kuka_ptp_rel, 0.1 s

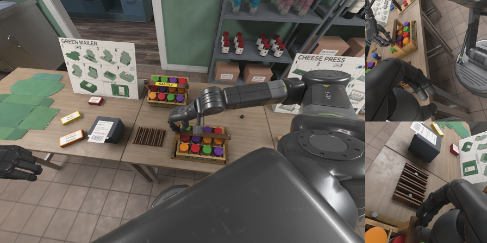R joints 59 67 -83 133 49 -47 30, 335 -155 949, 1 3 -100, 70 72 3, 11, tips 15 32 124, 25 57 126, 6 59 125, -10 42 59, -21 41 54. L joints 115 75 -122 105 -48 77 90, 334 320 1047, 0 0 -100, 33 94 0, 10, tips 15 -34 125, 24 -60 125, 6 -59 125, -10 -40 66, -21 -39 59. Torso joints 379. Base. Head -27 56. Camera 55 -32 1459, 50 -25 -83, -45 -89 0

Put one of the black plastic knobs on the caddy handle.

R: PTP_REL {A1 -0.37, A2 -0.07, A3 -0.16, A4 -0.38, A5 -0.38, A6 0.41, A7 -0.10}
R: GRIP(0.0)
L: GRIP(10.3)
